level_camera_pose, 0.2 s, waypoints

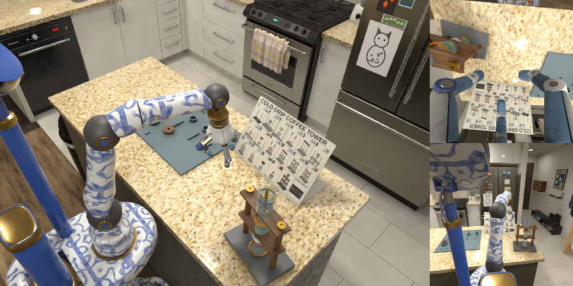R 24 811 814, 9 99 7, -28 -4 96, 70, tips 0 -43 146, 37 21 146, -37 21 146. Base. Camera 1163, 0 68 73, 100 0 0
R506703453509599507472496596070t500500500i500500500m500500500 B500500500

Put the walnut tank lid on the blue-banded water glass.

R498709468507600507461497592070
